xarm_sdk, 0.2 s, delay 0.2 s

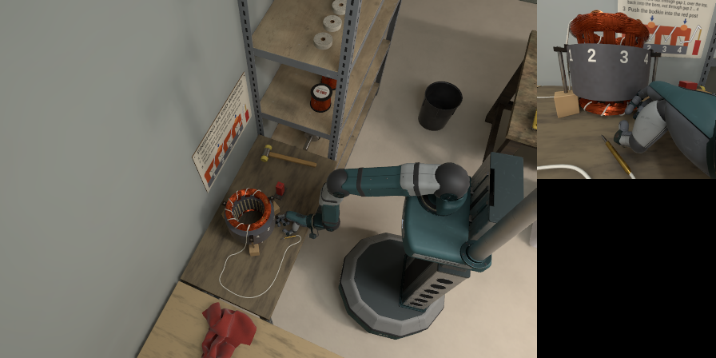R 600 62 781, 58 46 -68, 79 -53 32, 7, tips 17 31 106, 19 63 108, 7 44 73. Base. Camera 376 693 2517, 17 -44 -88, -97 -25 -6
arm.set_servo_cartesian([599.6, 62.3, 780.6, 154.7, -41.6, 73.7])
arm.set_gripper_position(62)
arm.move_thumb(17.5, 31.1, 105.8)
arm.move_index(18.7, 62.6, 108.0)
arm.move_middle(6.6, 43.6, 72.8)
base.move(0.0, 0.0, 0.0)

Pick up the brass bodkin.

arm.set_servo_cartesian([580.8, 53.4, 782.0, 168.6, -26.1, 70.9])
arm.set_gripper_position(107)
arm.move_thumb(17.2, 27.9, 106.1)
arm.move_index(17.1, 65.9, 107.4)
arm.move_middle(6.6, 43.8, 73.3)
